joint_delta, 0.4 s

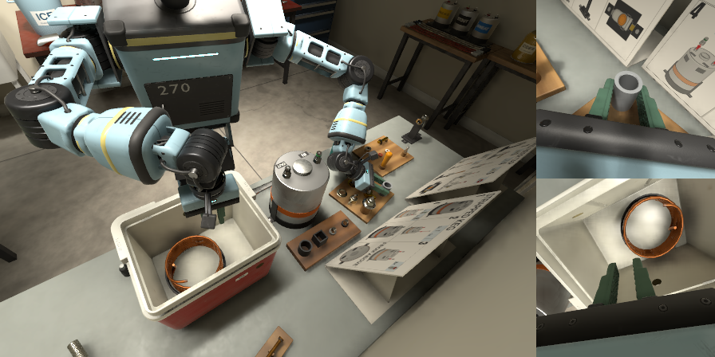R joints 115 9 -93 70 95 -90 56, 553 -23 1012, 0 -1 -100, 8 -100 1, 22. L joints 75 68 -100 94 2 -78 -51, 462 606 805, 45 79 -42, 87 -50 -1, 33. Torso joints 457. Base. Camera 886 -34 1542, -60 25 -76, 32 95 6

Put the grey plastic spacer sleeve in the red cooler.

R529497525489517462496500 L523536517553514482461467 B500500500
